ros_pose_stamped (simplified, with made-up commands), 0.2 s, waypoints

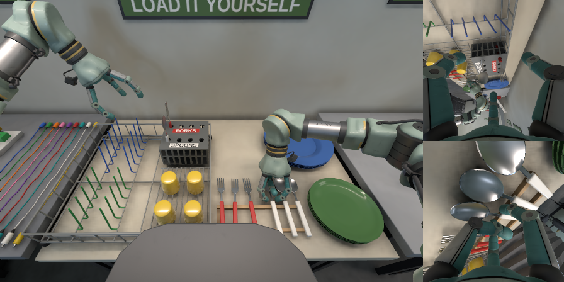R 387 -195 780, -45 0 -89, -89 -1 45, 29, tips 0 26 111, 18 10 147, -18 11 146. L 594 278 1009, 8 -42 -90, 90 42 -11, 109, tips 0 63 146, 54 -31 147, -54 -31 146. Base. Head 0 46. Camera 107 1 1328, 69 0 -72, 0 -100 0
right_pose: {position: {x: 0.3866, y: -0.1949, z: 0.7803}, orientation: {x: 0.693, y: -0.683, z: -0.164, w: 0.165}}
right_gripper: {position: 0.0290}
right_thumb: {thumb_x: 0.0000, thumb_y: 0.0255, thumb_z: 0.1112}
right_index: {index_x: 0.0181, index_y: 0.0102, index_z: 0.1468}
right_middle: {middle_x: -0.0184, middle_y: 0.0106, middle_z: 0.1464}
left_pose: {position: {x: 0.5942, y: 0.2783, z: 1.0092}, orientation: {x: 0.516, y: 0.828, z: -0.161, w: 0.150}}
left_gripper: {position: 0.1089}
left_thumb: {thumb_x: 0.0000, thumb_y: 0.0628, thumb_z: 0.1465}
left_index: {index_x: 0.0538, index_y: -0.0311, index_z: 0.1468}
left_middle: {middle_x: -0.0541, middle_y: -0.0313, middle_z: 0.1465}
base: {forward: 0.0000, left: 0.0000, turn_left: 0.000}
head: {pan: -0.001, tilt: 0.798}

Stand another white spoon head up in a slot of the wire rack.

right_pose: {position: {x: 0.3864, y: -0.1956, z: 0.7766}, orientation: {x: 0.693, y: -0.683, z: -0.164, w: 0.164}}
right_gripper: {position: 0.0291}
right_thumb: {thumb_x: 0.0000, thumb_y: 0.0257, thumb_z: 0.1106}
right_index: {index_x: 0.0184, index_y: 0.0106, index_z: 0.1461}
right_middle: {middle_x: -0.0180, middle_y: 0.0101, middle_z: 0.1457}
left_pose: {position: {x: 0.5941, y: 0.2785, z: 1.0092}, orientation: {x: 0.516, y: 0.828, z: -0.161, w: 0.150}}
left_gripper: {position: 0.1095}
left_thumb: {thumb_x: 0.0000, thumb_y: 0.0627, thumb_z: 0.1464}
left_index: {index_x: 0.0534, index_y: -0.0307, index_z: 0.1468}
left_middle: {middle_x: -0.0544, middle_y: -0.0317, middle_z: 0.1465}
base: {forward: 0.0000, left: 0.0001, turn_left: 0.000}
